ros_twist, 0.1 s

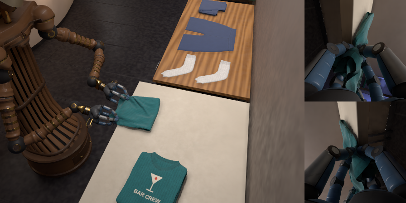R 697 -98 814, 97 10 -24, -23 75 -61, 9, tips 0 -10 178, 14 3 179, -1 19 180, -11 -4 178. L 699 105 814, 97 -11 -24, 24 75 61, 12, tips 0 14 178, 15 -1 179, -1 -17 179, -14 0 179. Base. Camera 1248 -1096 2131, -20 67 -72, 96 29 0

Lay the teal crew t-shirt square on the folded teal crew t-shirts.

right_twist: {linear: {x: 0.002, y: 0.002, z: 0.021}, angular: {x: -0.01, y: 0.05, z: 0.00}}
right_gripper: {position: 0.000}
right_thumb: {thumb_x: 0.000, thumb_y: 0.000, thumb_z: 0.000}
right_index: {index_x: 0.000, index_y: 0.000, index_z: 0.000}
right_middle: {middle_x: 0.000, middle_y: 0.000, middle_z: 0.000}
right_ring: {ring_x: 0.000, ring_y: 0.000, ring_z: 0.000}
left_twist: {linear: {x: 0.003, y: -0.001, z: 0.022}, angular: {x: 0.00, y: 0.00, z: 0.00}}
left_gripper: {position: 0.000}
left_thumb: {thumb_x: 0.000, thumb_y: 0.000, thumb_z: 0.000}
left_index: {index_x: 0.000, index_y: 0.000, index_z: 0.000}
left_middle: {middle_x: 0.000, middle_y: 0.000, middle_z: 0.000}
left_ring: {ring_x: 0.000, ring_y: 0.000, ring_z: 0.000}
cmd_vel: {linear: {x: 0.000, y: 0.000}, angular: {z: 0.00}}
